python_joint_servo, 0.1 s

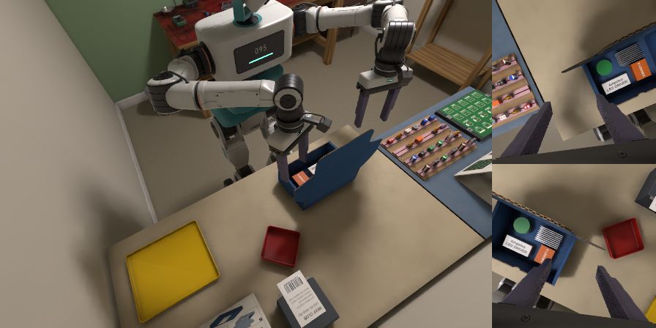R joints 113 28 -101 81 -74 88 -146, 543 -139 218, 11 4 -99, 30 -95 0, 78. L joints 104 32 -85 82 -83 99 -146, 534 167 230, 9 -3 -100, -29 -96 0, 77. Torso joints 340. Base. Camera 868 -418 824, -55 22 -80, 50 86 -10
right.servo_j([1.968, 0.490, -1.760, 1.406, -1.292, 1.533, -2.554])
right.gripper.move(0.078)
left.servo_j([1.811, 0.563, -1.478, 1.433, -1.452, 1.735, -2.548])
left.gripper.move(0.077)
torso.move(0.340)
base.move(0.000, 0.000, 0.000)

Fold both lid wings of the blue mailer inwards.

right.servo_j([1.976, 0.453, -1.745, 1.287, -1.301, 1.588, -2.752])
left.servo_j([1.822, 0.443, -1.481, 1.291, -1.483, 1.733, -2.688])
